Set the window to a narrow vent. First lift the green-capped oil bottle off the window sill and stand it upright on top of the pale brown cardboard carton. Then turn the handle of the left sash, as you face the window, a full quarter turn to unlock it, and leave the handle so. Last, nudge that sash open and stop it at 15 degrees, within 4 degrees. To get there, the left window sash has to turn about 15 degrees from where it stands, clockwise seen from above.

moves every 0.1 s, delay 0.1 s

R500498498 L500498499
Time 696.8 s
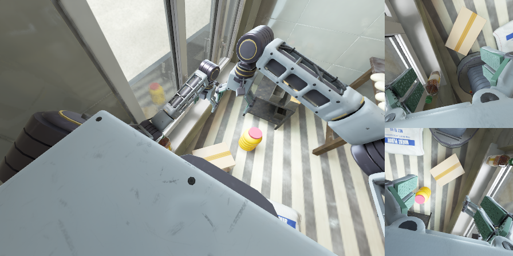C557 R545597345499600501416499554112e610561270 L523642383500600500584500445112e453619319

R500500498 L500499499
R500503499e499504501 L500502499e502503502
R501507499e499509501 L500507498e502508502
R501511498e499514500 L500511498e502513502
R500514498e499517500 L501514499e503515502
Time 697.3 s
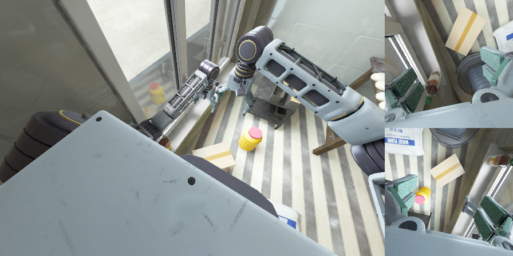C557 R545597345499600500416499554112e610561270 L523642383500600499584500445112e453619319

R500518498e499520501 L501518499e502518502
R500521499e499522500 L500521498e502520501
R501524499e499523500 L500524498e501521500
R500521498e500522500 L500521499e502520501
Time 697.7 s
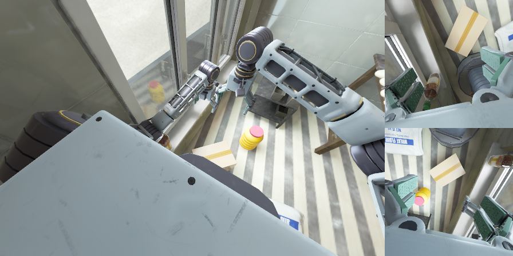C557 R545598345499600500416499554112e610562270 L524643383500600499584500445112e453621319

R500520498e500521500 L500519499e502520501
R500519499e499521501 L500518499e502520502
R501519499e499521501 L500519498e502520502
R501518498e499521500 L500519499e502520502
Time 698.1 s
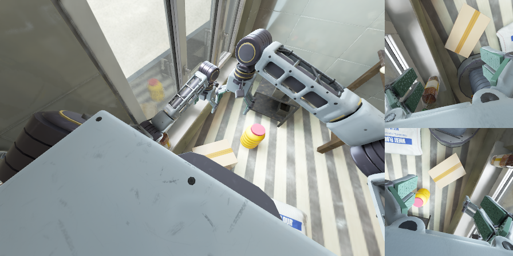C557 R545599345499600501416499554112e610561270 L523644383500600499584500445112e453619319

R500519498e500521500 L500519499e502520501
R500519498e499521501 L500518499e502520502
R500519499e499521501 L500519498e502520502
R500520499e499522500 L500520498e502520501
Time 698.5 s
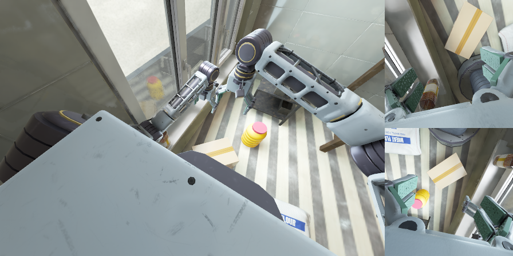C557 R545599345499600501416499554112e610561270 L523644383500600499584500445112e453619319

R500519499e499521500 L500519499e502519501
R500518498e499520500 L500517499e502518502
R501517498e500519500 L501517499e502518502
R501517498e500520500 L500517499e502519502
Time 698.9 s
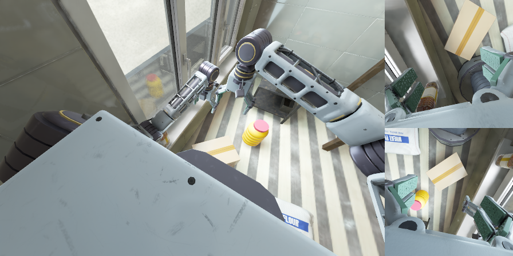C557 R545599345499600501416499554112e610561270 L523644383500600499584500445112e453619319

R500519499e499521501 L500519499e502520501
R500519499e499521501 L500518499e502520501
R500519499e499521500 L500519499e502520501
R500519499e500521500 L500519499e501520501
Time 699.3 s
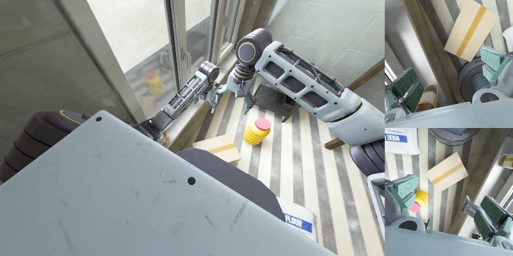C557 R545599345499600500416499554112e610561270 L523644383500600499584500445112e453619319

R500520498e499522500 L500520498e501520501
R500520498e500521500 L500519498e501520501
R501519499e500521500 L501519499e502520502
R501519499e499522500 L501519499e502520502
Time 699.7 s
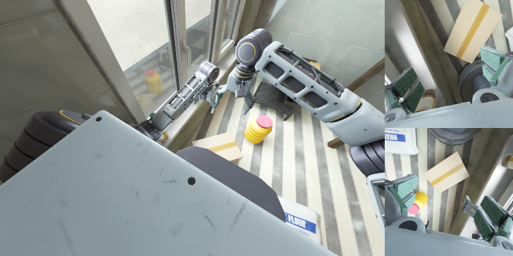C557 R545599345499600501416499554112e610562270 L523644383500600499584500445112e453621319

R500519499e499522500 L500519499e502520501
R500519499e499521500 L500519499e502520501
R500519499e500521500 L500519499e502520501
R500519498e500521500 L500519499e501520501
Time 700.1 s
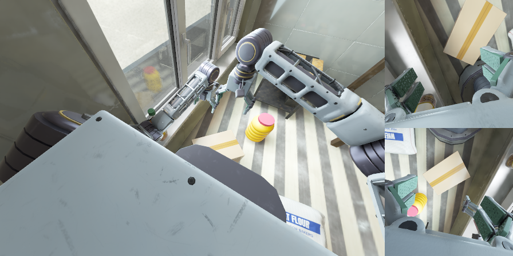C557 R545599345499600501416499554112e610561270 L524644383500600499584500445112e453619319

R500519498e500521500 L500518499e501520502
R500516499e499520501 L500516499e502520502
R500513499e499518501 L500513499e503519503
R500508499e499513501 L500508499e502513502
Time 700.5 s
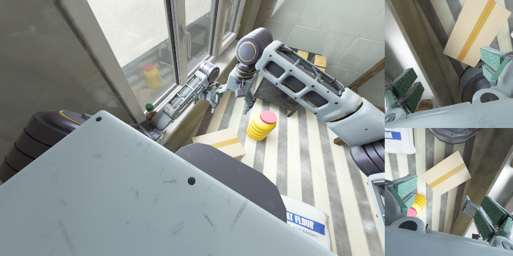C557 R545598345499600500416499554112e610561271 L523643383500600499584500445112e454619319

R500505499 L500504499e502506502
hold
hold
hold
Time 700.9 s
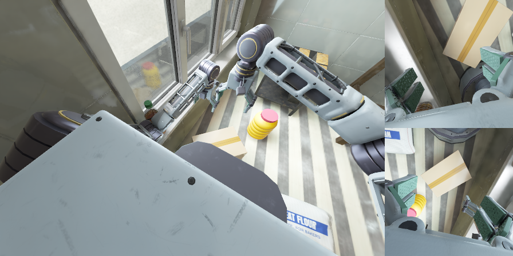C557 R545597346499600501416499554112e610560271 L523642383500600499584500445112e454619319

hold
hold
Re502493500
Re504485500
Re504483500
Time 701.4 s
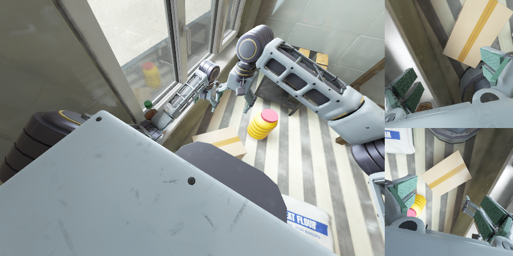C557 R545597346499600500416499554112e611559271 L523642383500600499584500445112e454619319

Re503488499 L501498500
R497502496500501502500 L502497506503499500500
R491508494499503504500 L504494514505498500500
R483515491497506507500 L506491525509496501500
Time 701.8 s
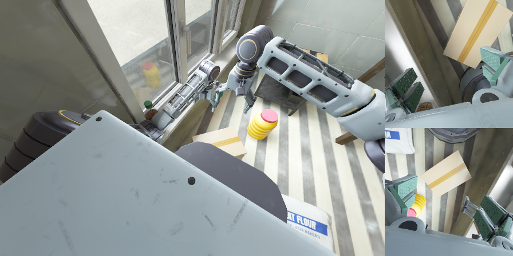C557 R545597345499600501416499554112e612555270 L524642384500600500584500445112e454619320

R476519490496508510500e498519498 L508487535513494501500
R471523488496510513500e498523497 L509483542515493501500
R468524488496511514500 L509480546517492501500
R467523488496511514500 L508476546518492501500
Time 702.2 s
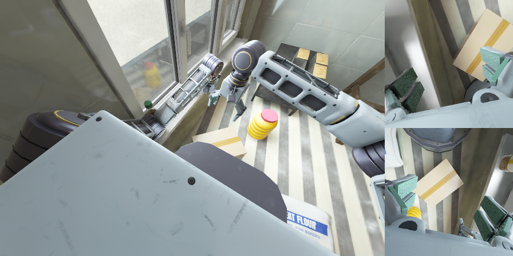C557 R535606341484599496424490564112e611562270 L527637399498598517588510453112e457614326

R466521490496511514500 L507474546518492501500
R467520491495511515500 L506473545518492501500
R467519492495511515500 L505471543519492501500
R469517494496511514500 L504469541519492501500
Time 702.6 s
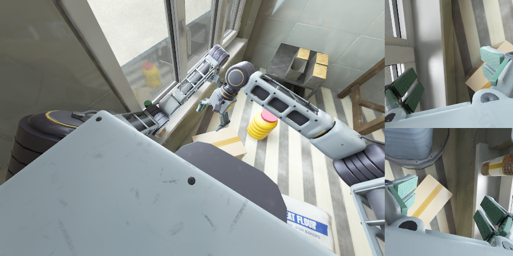C557 R520615338463593494439481577112e609575267 L531627419493591541593521468112e463607333

R470515495496511514500 L503467540518492501500
R470514497496511514500 L503465539518492501500
R471513498496511514500 L503464537519492501500
R472512499495511515500e491524490 L502462534519492502500
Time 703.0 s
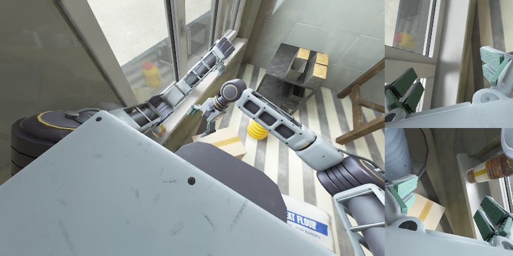C557 R506623336444583496457475587112e605586263 L532614437485578561595529486112e468600338

R473511500495511515500 L501461532518492502500
R475510502496511514500 L501459530518493501500
R476508503496511514500 L501458529518493501500
R478507504496511514500 L501457527518492501500
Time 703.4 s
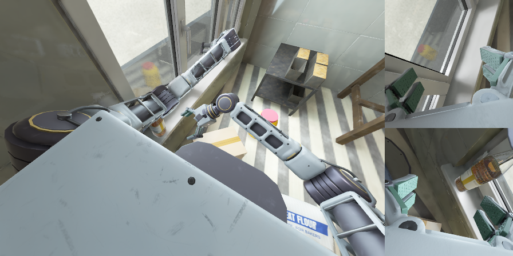C557 R495628337427568501478475594112e601596259 L533598451476559577595532506112e474591343

R480507505496512514500 L501456524518492501500
R481506506496512514500 L501458521517493501500
R482505507496511514500 L501461517516494501500
R484505508495511515500 L501469512512495501500
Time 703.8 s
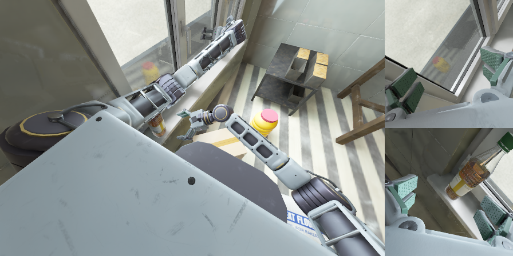C557 R486631340415552510499479598112e595606253 L534581463465538586593529524112e481580346

R486505509495511515500 L501478507509496501500
R489506509496511514500 L500488503
R490505509496512514500
R492506509496511513500 L500498498
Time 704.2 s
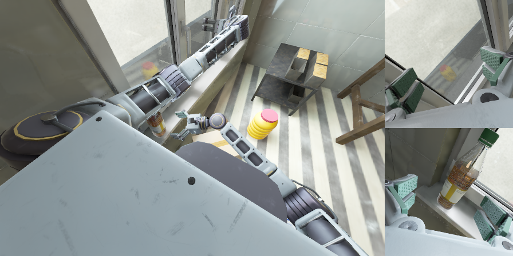C557 R479634344408534521518488598112e587615247 L534572467460526588591526534112e485573347

R494505509496510512500
R497504507497508509500e488507493
R499502504498505506500e495502497 L500498498
R500501502e498500500
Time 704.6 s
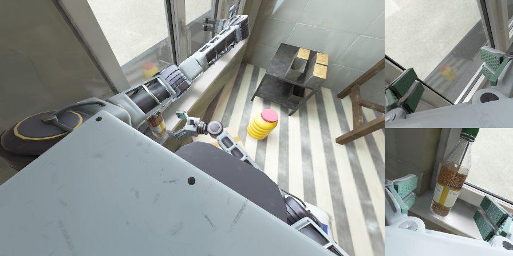C557 R477637348408519533533499594112e580621242 L534572467460526588591526533112e486573347

R500500500500501501500e498500500
hold
hold
hold
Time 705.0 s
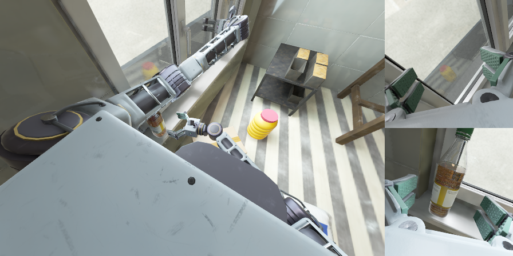C557 R477638349408517535536500593112e580621241 L534572467460526588591526533112e485573347

hold
R500497499 L500497498
R500496498 L500496497
hold
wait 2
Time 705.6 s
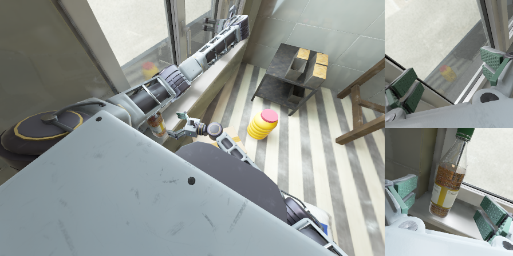C557 R477637349408517535535500593112e580621241 L534572467460526588591526533112e485573347

hold
L500497498e506501497
Le509504494
Le511504492
Le511502493
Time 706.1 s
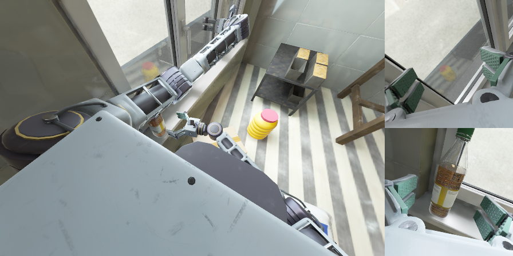C557 R477637349408517535535500594112e580621241 L534571467460526588591526533112e487575346

Le511502493
Le511502493
L500498498e511501493
Le511501492
